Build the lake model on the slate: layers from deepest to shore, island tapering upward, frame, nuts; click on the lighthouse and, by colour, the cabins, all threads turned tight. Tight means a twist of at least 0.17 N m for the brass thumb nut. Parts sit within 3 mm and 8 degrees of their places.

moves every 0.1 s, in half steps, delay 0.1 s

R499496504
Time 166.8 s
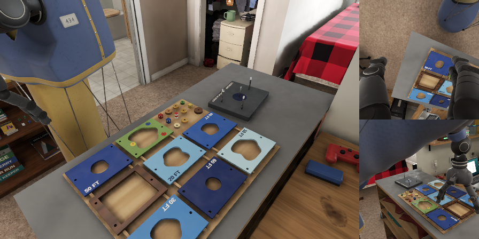C539 R395585346499600501542500591153t500408677i515590678m485590678e290473346

hold
hold
R499498502
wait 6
R499494504
R499484504e497492498
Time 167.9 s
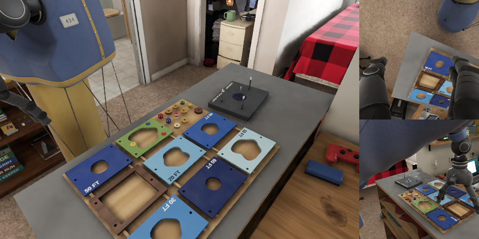C539 R395585346499600501542500591153t500408677i515590678m485590678e290473346

R501470503e497478498
R501458503e496466499
R499450504e494462501
R499446504e494458501
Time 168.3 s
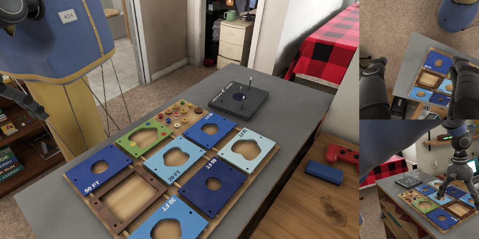C539 R395578346499600501542500591153t500408677i515590678m485590678e290465346

R499450502e496460499
R499452502e496460499
R501454503e496464499
R499460504e497468498
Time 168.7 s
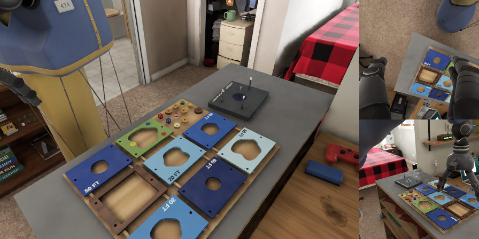C539 R395568346499600501542500591153t500408677i515590678m485590678e290457347

R499458504e496466499
R501458503e497466498
R501458503e497466498
R498458503e497466498
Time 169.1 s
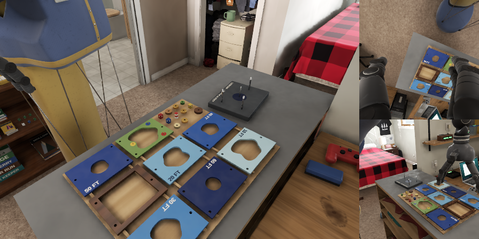C539 R396560346499600501542500591153t500408677i515590678m485590678e290449347

R498456503e496466499
R499456504e496466499
R499464504e498470496
R501476503e497478493
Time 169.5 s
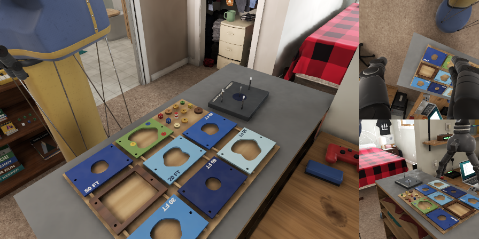C539 R395551346499600501542500591153t500408677i515590678m485590678e290440347

hold
hold
hold
hold
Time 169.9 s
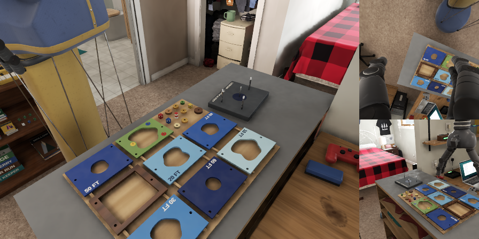C539 R396549346499600501542500591153t500408677i515590678m485590678e291437346

hold
hold
hold
hold
R499500502501500498500
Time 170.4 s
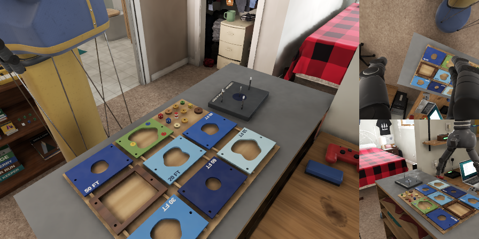C539 R396548346499600501542500591153t500408677i515590678m485590678e290436346

R499502502
R499502502501500498500
R501504503504500498500
R502506501504500498500e488528490
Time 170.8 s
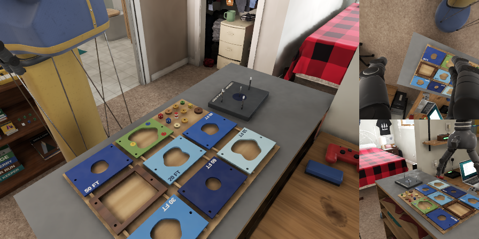C539 R395549345500600502542498591153t500408677i515590678m485590678e289438346

R503508499504500498500e489530488
R503510499505500496500e489530491
R503512499505498496500e487532491
R504512501503498495500e487534491
